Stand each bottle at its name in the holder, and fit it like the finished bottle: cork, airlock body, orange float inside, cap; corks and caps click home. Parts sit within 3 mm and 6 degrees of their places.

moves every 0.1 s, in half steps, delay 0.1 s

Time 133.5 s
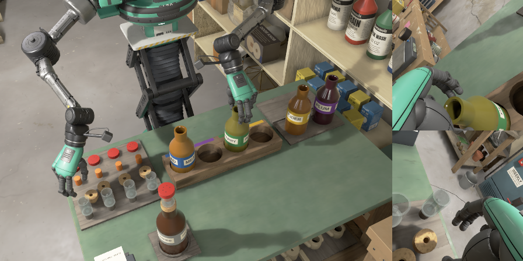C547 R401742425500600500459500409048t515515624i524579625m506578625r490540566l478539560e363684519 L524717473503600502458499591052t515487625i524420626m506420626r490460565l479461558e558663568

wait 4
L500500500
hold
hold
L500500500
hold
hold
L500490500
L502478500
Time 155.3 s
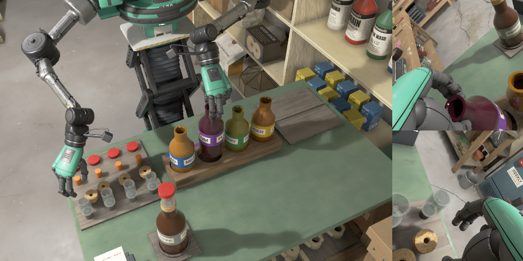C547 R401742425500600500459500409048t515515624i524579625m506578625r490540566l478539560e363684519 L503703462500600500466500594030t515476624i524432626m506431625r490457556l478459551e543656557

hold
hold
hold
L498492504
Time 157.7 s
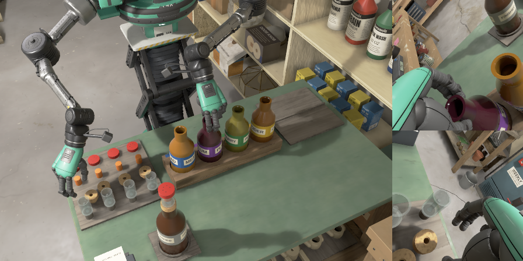C547 R401742425500600500459500409048t515515624i524579625m506578625r490540566l478539560e363684519 L501717461506600503466499594030t516476624i524432626m506431625r490457556l478458551e539661554

hold
hold
L500504500t501479494i498512497m500509497
Lt500493499i499504499m500503499
L500502502t500501500i500499500m500499500
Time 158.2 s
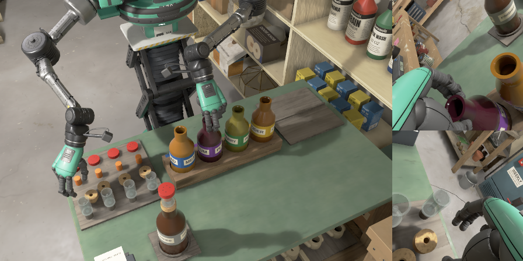C547 R401742425500600500459500409048t515515624i524579625m506578625r490540566l478539560e363684519 L502717462506600503466500594030t516476624i524432626m506431625r490457556l478458551e539661554

L498502502t501501500i500498500
Lt501501500i500498500m500498500
Lt501501500i500497500m500498500
Lt500504500i500494500m500494500r500501501l500501501
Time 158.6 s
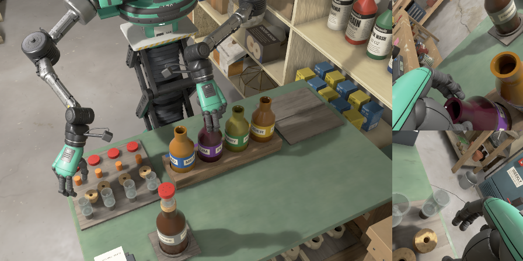C547 R401742425500600500459500409048t515515624i524579625m506578625r490540566l478539560e363684519 L501717462506600503466500594035t516479625i524430626m506429625r490457556l478458551e539661554

Lt500510500i500490500m500491500r500500503l500500503
Lt499507500i500492500r500501504l500501504
Lr500502507l501502506
Lm501498500r500501504
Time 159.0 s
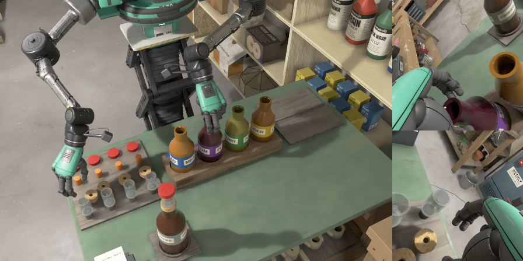C547 R401742425500600500459500409048t515515624i524579625m506578625r490540566l478539560e363684519 L501717462506600503466500594052t516487625i524420626m506421625r490458559l478459554e539661554

Lr500499503l500500502
Lr500500502l500500502
hold
hold
Lr500501501
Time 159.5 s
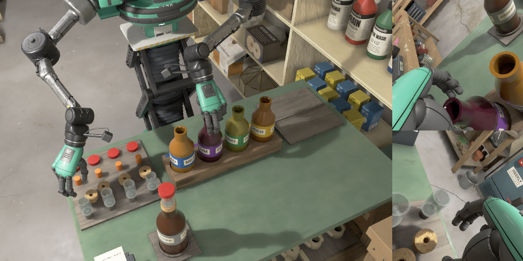C547 R401742425500600500459500409048t515515624i524579625m506578625r490540566l478539560e363684519 L501717462506600503466499594053t515487624i524420626m507419625r490460565l478460559e539661554

Lr500501501
L500500498
Lr500500501
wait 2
R500498500500504500500 L502490502
R500498500500510500500 L502480502
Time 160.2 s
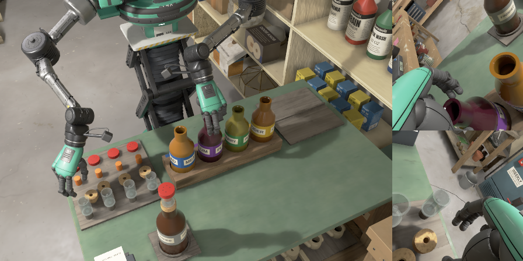C547 R401742425500600500459500409048t515515624i524579625m506578625r490540566l478539560e363684519 L501717462506600503466499594053t515487624i524420626m507419625r490460566l478460559e539661554

R502498500500520500500 L510462505
R504498500500530500500 L519452513
R508500500500538500500 L543450526500498500500
R510498499500540502500 L564460541498496502500
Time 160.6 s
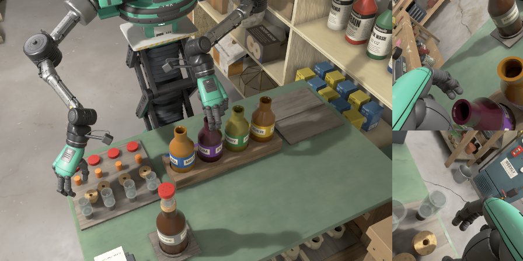C547 R401742425500600500448500414048t515515624i524579625m506578625r490540566l478539560e366685517 L503711463507600503466500594053t515487624i524420626m507419625r490460566l478460559e541658555

R512498499500542502500 L581470552498494502500
R514498499500542502500 L591478561500494502500
R514498499498542500500 L593482563500494502500
R514498499498540500500e549500479 L593484565500496502500
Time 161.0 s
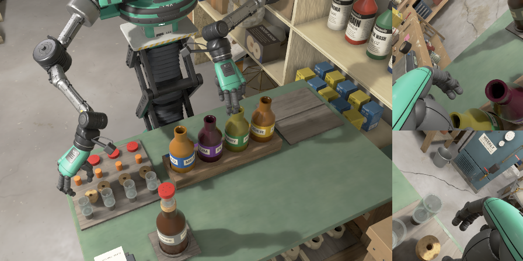C547 R403742424500600501426500433048t515515624i524579625m506578625r490540566l478539560e375688513 L518705472505600502463501593053t515487624i524420626m507419625r490460566l478460559e555655565

R514498499500540500500 L593486565500496502500
R514500499500542502500 L593488565500496502500
R514500499500542502500 L593492567502496502500
R514500497500540502500 L593494567500496502500
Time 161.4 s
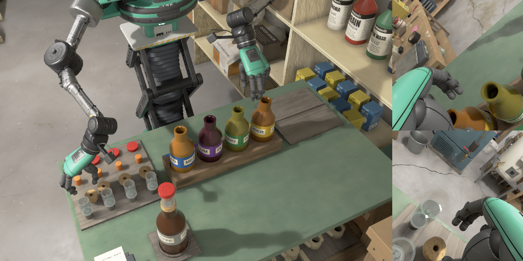C547 R406742424500600500409500460048t515515624i524579625m506578625r490540566l478539560e388688508 L539702486504600501460501592053t515487624i524420626m507419625r490460566l478460559e571654586

R510500499500538500500 L595494565500494502500
R508500498498534500500 L593494565
R506498500498526500500 L593494567500496502500
R504498500500518502500 L591496567500496502500
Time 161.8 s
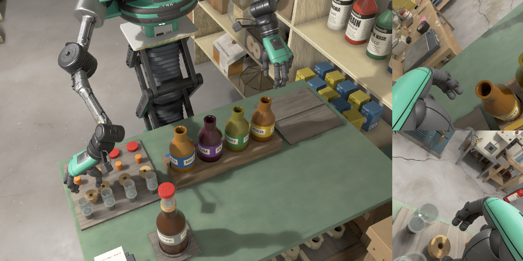C547 R408742423500600500401500484048t515515624i524579625m506578625r490540566l478539560e399686505 L558701499502600501457500590053t515487624i524420626m507419625r490460566l478460559e578656603

L593498567500494502500
L591498565500494502500
L587500561500494502500
L577500554500496502500
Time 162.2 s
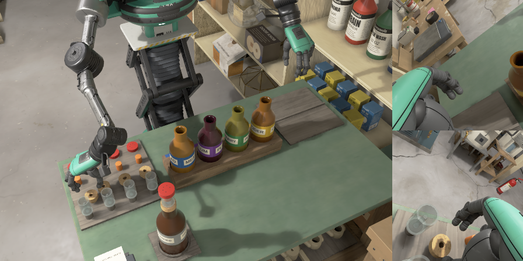C547 R409742423499600500401499489048t515515624i524579625m506578625r490540566l478539560e402686505 L576700512501600500454500589053t515487624i524420626m507419625r490460566l478460559e580658620

L558500541500496502500
L537500526
R500500500 L517500513500498500500
hold
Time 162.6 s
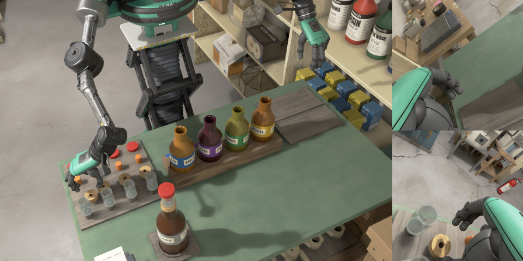C547 R409742423499600500401499489048t515515624i524579625m506578625r490540566l478539560e402686505 L587700519499600500452500588053t515487624i524420626m507419625r490460566l478460559e580659626

L500500500
hold
hold
R500512502
R500526502
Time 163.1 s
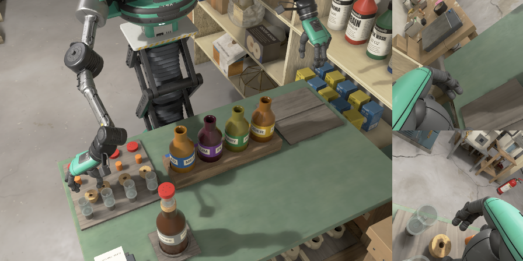C547 R409742423499600500401499489048t515515624i524579625m506578625r490540566l478539560e402686505 L587701519500600500452500588053t515487624i524420626m507419625r490460566l478460559e580659626

R500542502
R502548502t500502500i500498500m500498500
R502542502t500505500r500500499l500500499
R500528502t500502500r500500499
